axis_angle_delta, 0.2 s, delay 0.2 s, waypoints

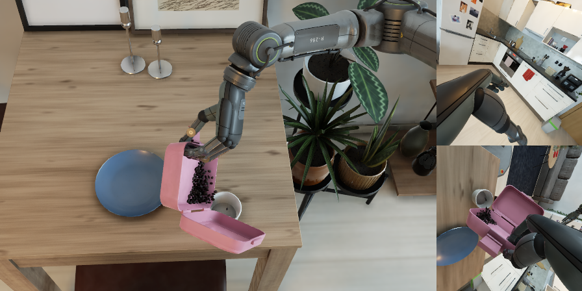R 541 -441 1010, 85 9 -52, -36 83 -44, 0, tips 19 50 146, 25 65 148, 5 64 147, -15 62 144, -33 75 131. L 596 545 1118, 78 -42 -47, -46 -89 2, 114, tips 18 13 147, 25 -124 148, 5 -124 149, -15 -125 145, -33 -123 122. Camera 533 95 1837, -6 -54 -84, -100 5 3

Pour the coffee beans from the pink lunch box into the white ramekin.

right position: -0.1 0.0 0.1; rotation: 0.39 0.86 -0.34 0.5; thumb: 0.0 2.9 -1.4; index: -0.2 -2.6 -1.3; middle: 0.0 -0.6 -0.3; ring: 0.0 -0.1 0.0; little: 0.0 -0.4 -0.1
left position: -0.1 0.0 0.0; rotation: 0.05 -1.00 0.02 0.1
